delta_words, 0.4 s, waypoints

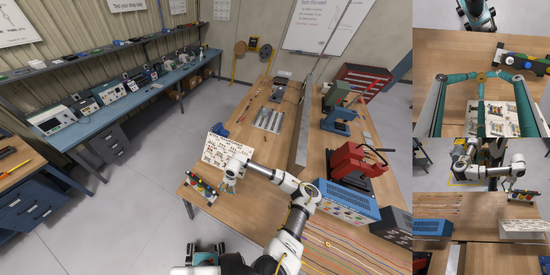R 139 942 386, 0 100 0, -56 0 83, 22, tips 0 -17 198, 15 9 199, -15 9 199. Base. Camera 1137, 0 73 68, 100 1 0

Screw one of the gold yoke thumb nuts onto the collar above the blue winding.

R left 84 up 9 away 14 ccw 15 close 15t500508497i486492495m513494496 B500500500
